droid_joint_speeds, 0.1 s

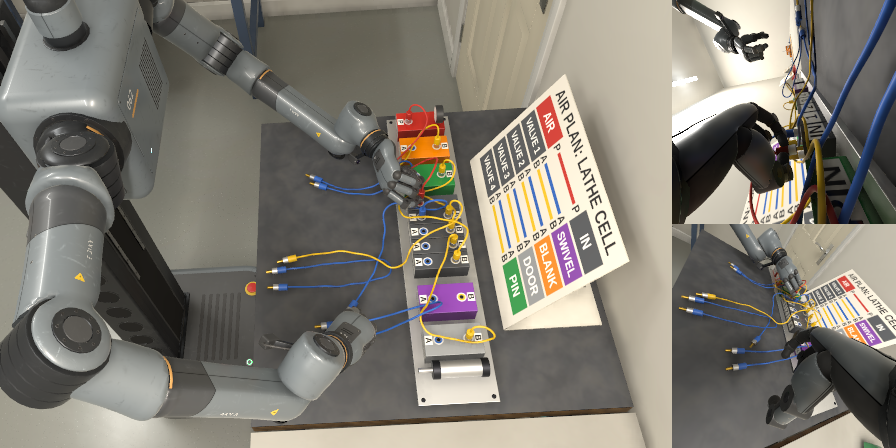R joints 84 102 -132 108 -17 24 77, 437 -347 120, 0 -1 -100, 57 82 -1, 39, tips 17 9 116, 27 84 117, 6 44 75, -13 40 67. L joints 18 26 -44 74 -32 23 -2, 614 -1 77, 86 -34 -39, 23 93 -29, 1, tips 17 -34 108, 25 -57 110, 6 -46 63, -14 -43 56. Torso joints 722. Base. Camera 451 -737 1137, -2 54 -84, 100 -4 -5

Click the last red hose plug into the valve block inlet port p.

[0.00, 0.00, 0.00, 0.00, 0.00, 0.00, 0.00, 0.59, 0.000, 0.000, 0.000, 0.000, 0.000, 0.000, 0.000, 0.000, 0.000, 0.000, 0.000, 0.000, 0.00, -0.02, 0.02, -0.05, 0.01, 0.04, -0.03, 1.00, 0.009, -0.030, -0.030, 0.000, 0.030, -0.040, 0.000, 0.000, 0.000, 0.000, 0.000, 0.000, 0.000, 0.000, 0.000, 0.00]
